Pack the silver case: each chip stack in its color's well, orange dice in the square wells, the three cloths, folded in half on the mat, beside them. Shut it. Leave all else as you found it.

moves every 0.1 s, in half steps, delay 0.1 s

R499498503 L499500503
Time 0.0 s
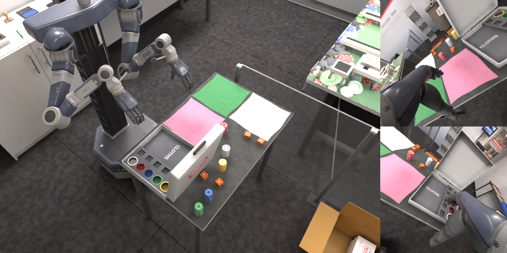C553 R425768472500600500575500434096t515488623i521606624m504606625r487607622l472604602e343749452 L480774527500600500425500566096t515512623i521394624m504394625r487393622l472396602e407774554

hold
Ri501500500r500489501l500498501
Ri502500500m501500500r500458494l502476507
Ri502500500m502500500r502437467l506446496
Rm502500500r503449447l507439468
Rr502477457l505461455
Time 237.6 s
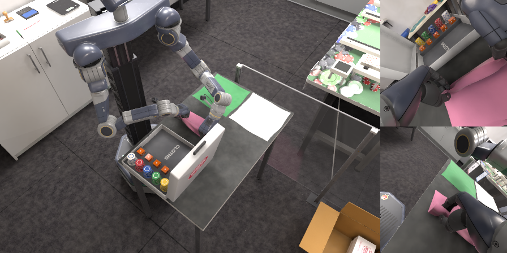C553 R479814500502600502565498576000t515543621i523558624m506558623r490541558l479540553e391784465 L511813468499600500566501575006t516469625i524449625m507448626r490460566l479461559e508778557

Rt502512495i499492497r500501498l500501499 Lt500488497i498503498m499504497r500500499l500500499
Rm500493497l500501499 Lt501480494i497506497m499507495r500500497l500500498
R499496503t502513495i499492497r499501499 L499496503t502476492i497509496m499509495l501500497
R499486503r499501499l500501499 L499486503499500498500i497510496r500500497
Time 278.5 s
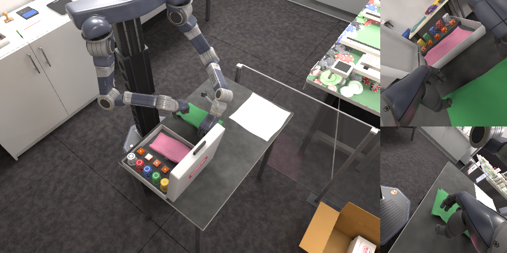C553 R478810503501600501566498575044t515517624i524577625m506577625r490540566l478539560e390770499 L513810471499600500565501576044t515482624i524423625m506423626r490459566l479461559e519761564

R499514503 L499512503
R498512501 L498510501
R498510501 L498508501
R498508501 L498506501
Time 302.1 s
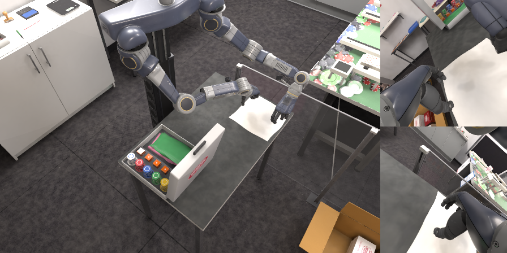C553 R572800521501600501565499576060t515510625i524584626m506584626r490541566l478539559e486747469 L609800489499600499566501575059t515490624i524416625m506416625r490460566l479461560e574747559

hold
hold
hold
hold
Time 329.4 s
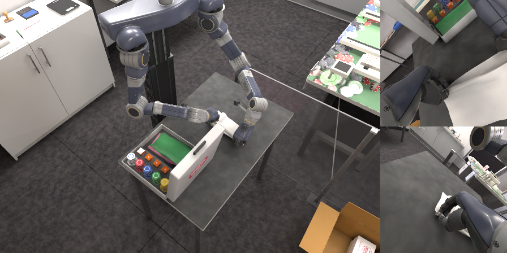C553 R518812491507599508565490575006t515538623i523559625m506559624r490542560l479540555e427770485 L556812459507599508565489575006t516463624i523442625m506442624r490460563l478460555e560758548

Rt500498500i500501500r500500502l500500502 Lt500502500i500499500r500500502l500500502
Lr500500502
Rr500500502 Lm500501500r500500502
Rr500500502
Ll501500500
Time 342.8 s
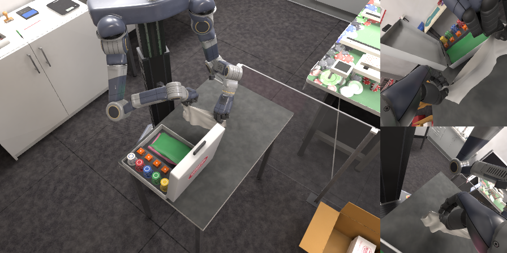C553 R487774490501600500555500583000t516546622i523558624m505556624r490543556l478542551e410756468 L528779470512599492556500583000t517456622i524443625m505445624r490457556l478458551e528769558

B481496455
B487497469
B494498485
hold
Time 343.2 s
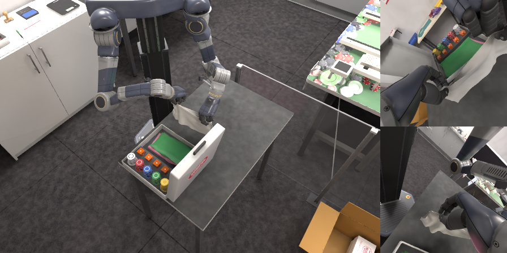C553 R475774493501600500565500576000t516546622i523558624m505556624r490543556l478542551e394756482 L513779468511599491565500576000t517456622i524443625m505445624r490457556l478458551e524768554

hold
hold
hold
hold
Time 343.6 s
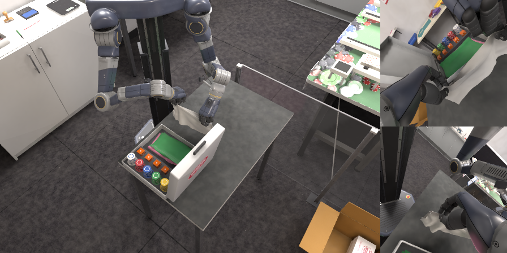C553 R475774492500600500565500576000t516546622i523558624m505556624r490543556l478542551e393756483 L514780467510599491565500576000t517456622i524443625m505445624r490457556l478458551e523768554

hold
hold
hold
hold
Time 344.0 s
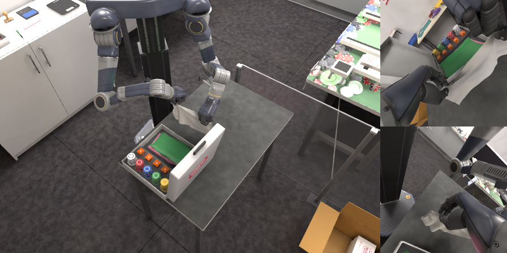C553 R475774493500600500565500576000t516546622i523558624m505556624r490543556l478542551e393756483 L513779467510599491565500576000t517456622i524443625m505445624r490457556l478458551e523769554

L499498503
hold
hold
hold
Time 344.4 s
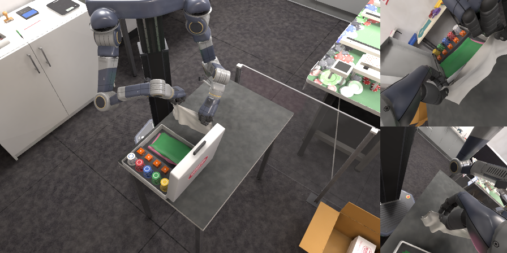C553 R475774493500600500565500576000t516546622i523558624m505556624r490543556l478542551e393756483 L513779467511599491565500576000t517456622i524443625m505445624r490457556l478458551e523769554

hold
hold
hold
hold
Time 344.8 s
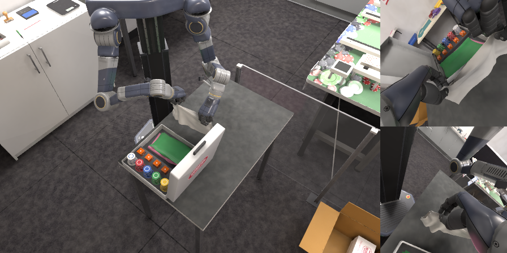C553 R475774493500600500565500576000t516546622i523558624m505556624r490543556l478542551e393756483 L513779467510599491565500576000t517456622i524443625m505445624r490457556l478458551e523769554

hold
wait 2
R496500497 L496502497
R491502491 L491504491
R487506484 L488506486
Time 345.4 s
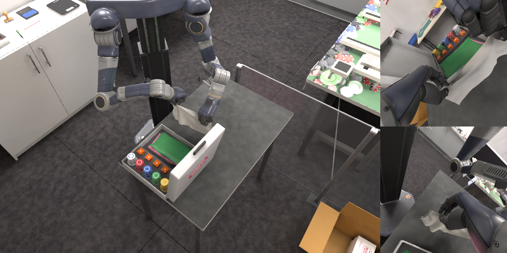C553 R475774492500600500565500576000t516546622i523558624m505556624r490543556l478542551e393756483 L513780467510599491565500576000t517456622i524443625m505445624r490457556l478458551e523768554

R485508480 L486508482
R483506480 L485508480
R483506480 L485508480
R485508479 L485508480
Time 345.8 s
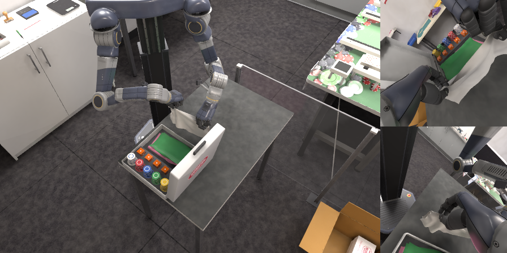C553 R471776487501600500565500576000t516546622i523558624m505556624r490543556l478542551e391756484 L510782462511599491565500576000t517456622i524443625m505445624r490457556l478458551e526768552

R485508479 L485508480
R484506477 L485508480
R484506477 L485508480
R483506480 L485508480
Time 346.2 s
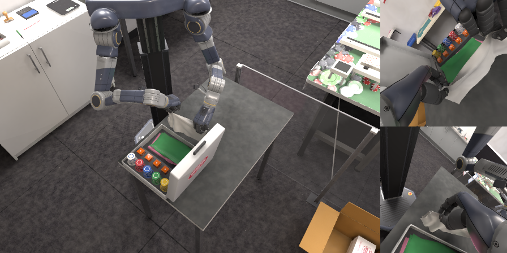C553 R468778482501600500565499576000t516546622i523558624m505556624r490543556l478542551e388756484 L507784457511599491565500576000t517456622i524443625m505445624r490457556l478458551e529767548

R483508480 L485508480
R485508479 L485508480
R485508479 L485508480
R483510480 L485508480
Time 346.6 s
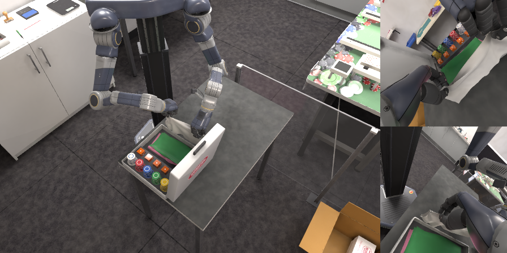C553 R465780477501600500565499576000t516546622i523558624m505556624r490543556l478542551e386756484 L504786452511599491565500576000t517456622i524443625m505445624r490457556l478458551e531765544

R484510481500502500500 L485508480
R484512481 L485508480
R484512481500500500500 L486510482498500501500
R485514483 L486510482
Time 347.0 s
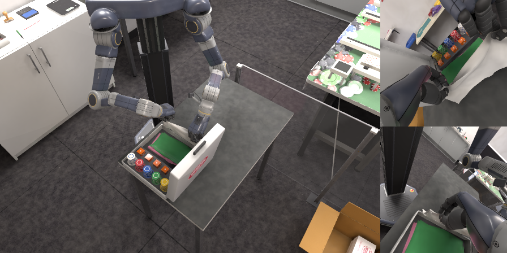C553 R461782472501600500566499575000t516546622i523558624m505556624r490543556l478542551e385756485 L501788448511599491565500576000t517456622i524443625m505445624r490457556l478458551e533764540

R485514483502500499500 L485510483496502502500
R485516483 L485512483
R483516484 L486512482498500501500
R483516484502500499500 L487512484496500502500
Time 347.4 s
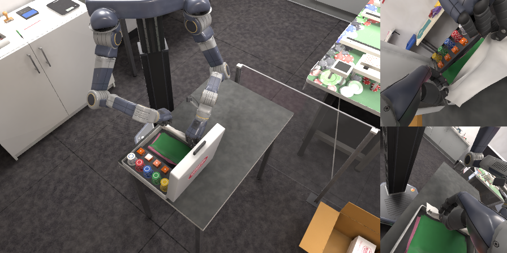C553 R458786467501600502566498575000t516546622i523558624m505556624r490543556l478542551e383756486 L497791443509599490566501575000t517456622i524443625m505445624r490457556l478458551e533763537

R485516483 L486514485
R485516483 L486512485496500502500
R486516485499500498500 L487512484496500502500
R486516485501500497500 L485512483497500504500
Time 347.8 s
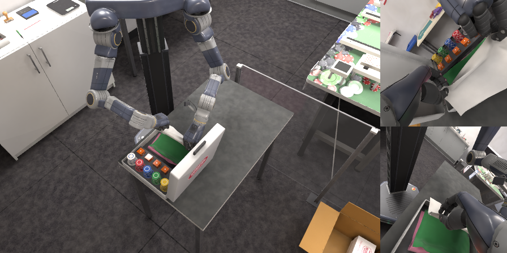C553 R455790463502600503566497575000t516546622i523558624m505556624r490543556l478542551e382756486 L494794439508599488566504575000t517456622i524443625m505445624r490457556l478458551e532763535

R484516486 L485512483497500504500
R486516485502500499500 L486512485496502502500
R486518485e493494495 L486512485495502503500
R486518485502500499500 L485510483496500505500
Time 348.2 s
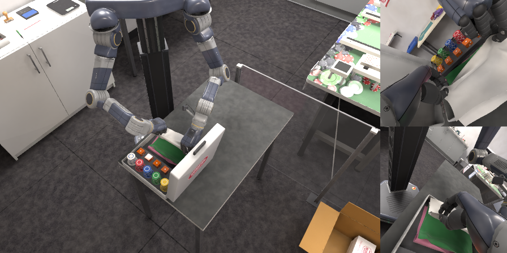C553 R452794460503600504566495575000t516546622i523558624m505556624r490543556l478542551e381756486 L491797435506599486567507574000t517456622i524443625m505445624r490457556l478458551e532762532

R486518485 L486510485496500505500
R486518485501500497500 L486510485495500503500
R486518485 L486512485495500503500
R484518486 L485510483496502505500
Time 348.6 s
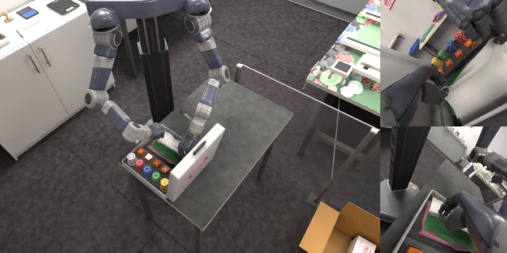C553 R449798456505600505565493575000t516546622i523558624m505556624r490543556l478542551e381755486 L487799431503598483566511574000t517456622i524443625m505445624r490457556l478458551e531762530

R484518486502500499500 L485510483496502505500
R486518485 L486512485495500503500
R487518489 L486514487495500503500
R488516490 L489514492
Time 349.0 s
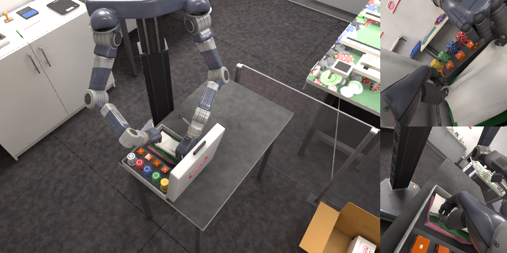C553 R445803452505600506565492575000t516546622i523558624m505556624r490543556l478542551e380754485 L484802427500598479567515573000t517456622i524443625m505445624r490457556l478458551e530761527

R492514493 L495514496496500502500
R494512496 L497512499
R496508497500500500500 L498508501
R497504499
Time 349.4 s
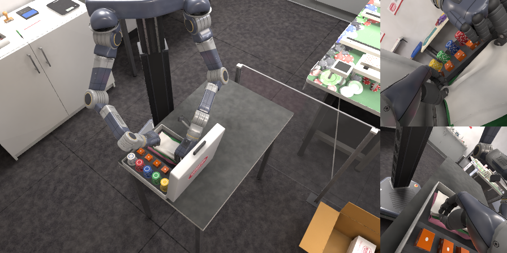C553 R444806450505600506565492575000t516546622i523558624m505556624r490543556l478542551e381754484 L483805425499597478567517573000t517456622i524443625m505445624r490457556l478458551e529762527

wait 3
L499500503
hold
R502498504
hold
hold
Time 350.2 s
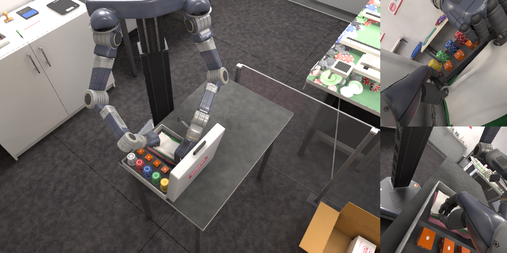C553 R444806450505600507565492575000t516546622i523558624m505556624r490543556l478542551e381754484 L483806425499597478567517573000t517456622i524443625m505445624r490457556l478458551e529762527

L501498502
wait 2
Rt501507497i499495499m501495498r500499502l500499501 Lt500493497i499505498m500504498r500501502l500501501
Rt500495501i500499500m501501500r500499504l501499503 Lt499503501i499500500m501498500r500501504l501502505
Rt499488502i500503501m501505501r500497507l501498507 Lt498511503i500496501m501494501r500503507l501502507
Rt499487502i500504501m500506501r500498507l501498506 Lt498512503m501494501r500502508l501502506
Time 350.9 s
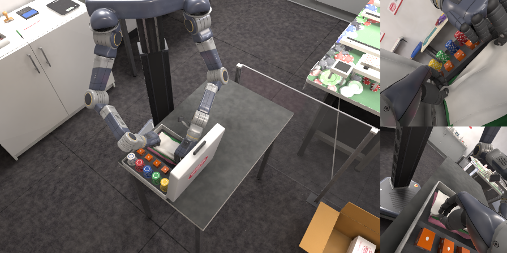C553 R444806450505600507565492575000t516543622i523558625m506556624r490542559l478541553e381754484 L483806425499597478567517573000t517458622i523442625m506444624r490458559l478460554e529762527

Rr500499505 Li501496501r500501505l500501504
Rr500500502l500500502 Lt500503500r500500502
Rt500499500r500500502 Lr500500501l500500501
Rl500500501 Lr500500501
hold
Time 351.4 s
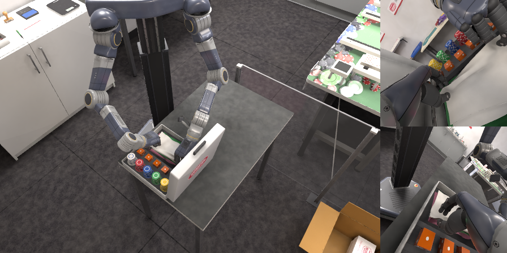C553 R444806450505600507565492575015t515532624i523562626m506562625r490540565l478539559e381754484 L483806425499597478567517573015t515468624i524438626m507438625r490460565l478461559e529762527

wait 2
L498498501
R497496499t500499501i500501500m500501500 L496498497t500502501i500499500m500499500
R496494497 L492496493
R495492496t500498500i500502500m500502500 L491496491t500503500i500498500m500498500
R495490498 L492494493e506488481
